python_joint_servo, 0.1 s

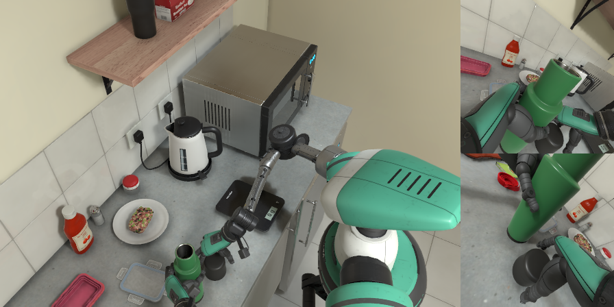R joints 77 46 -91 123 40 -68 70, 434 -48 43, -2 3 -100, 96 27 -1, 96, tips 15 -12 123, 23 104 125, 6 107 125, -10 40 67, -22 39 60. L joints 30 37 -29 102 93 -51 25, 487 30 137, -28 -86 -42, -95 32 -2, 57, tips 15 -11 124, 21 -81 125, 4 -85 125, -13 -87 121, -27 -86 109. Torso joints 322. Camera 278 640 1280, 10 -69 -72, -99 -14 -1
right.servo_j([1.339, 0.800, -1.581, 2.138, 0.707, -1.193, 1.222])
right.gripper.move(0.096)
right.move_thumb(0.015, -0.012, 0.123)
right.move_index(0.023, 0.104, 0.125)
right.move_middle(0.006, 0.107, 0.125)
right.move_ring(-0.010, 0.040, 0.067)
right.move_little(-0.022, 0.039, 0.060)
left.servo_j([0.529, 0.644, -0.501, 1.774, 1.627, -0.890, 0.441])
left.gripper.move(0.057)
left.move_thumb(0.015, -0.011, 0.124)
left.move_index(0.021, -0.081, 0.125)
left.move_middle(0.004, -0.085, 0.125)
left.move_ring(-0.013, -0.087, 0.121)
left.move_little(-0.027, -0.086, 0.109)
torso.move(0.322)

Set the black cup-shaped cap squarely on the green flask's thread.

right.gripper.move(0.088)
right.move_thumb(0.015, 0.000, 0.125)
right.move_index(0.023, 0.098, 0.126)
right.move_middle(0.006, 0.100, 0.125)
right.move_little(-0.021, 0.039, 0.060)
left.servo_j([0.530, 0.645, -0.501, 1.774, 1.627, -0.891, 0.443])
left.gripper.move(0.042)
left.move_thumb(0.017, -0.056, 0.112)
left.move_index(0.021, -0.058, 0.122)
left.move_middle(0.004, -0.068, 0.121)
left.move_ring(-0.012, -0.079, 0.121)
left.move_little(-0.027, -0.084, 0.110)
